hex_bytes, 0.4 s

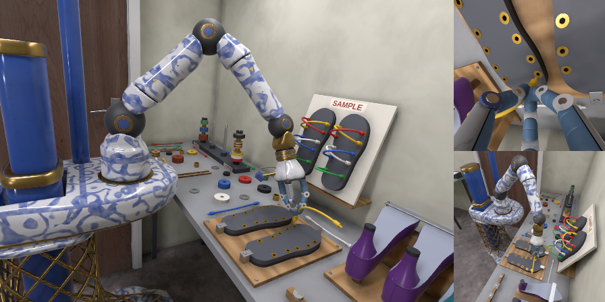R 236 363 656, 25 92 -30, 40 19 90, 0, tips 0 -7 148, 1 3 146, -7 6 148. Base. Camera 451, 3 29 96, 100 -9 0

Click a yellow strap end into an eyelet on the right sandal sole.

81782C8AE81878E814946800800800800800800800800800800800800
